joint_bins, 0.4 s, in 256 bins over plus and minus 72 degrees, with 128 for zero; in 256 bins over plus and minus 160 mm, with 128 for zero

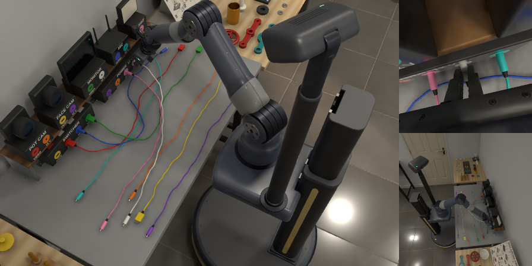R joints 19 57 70 21 27 -36, 674 -179 39, 48 0 -88, 0 -100 0, 11. Torso joints 488. Base. Camera -123 783 1320, 26 -50 -83, -88 -47 0

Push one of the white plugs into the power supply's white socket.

129 126 133 132 126 123 0 128 128 128 128
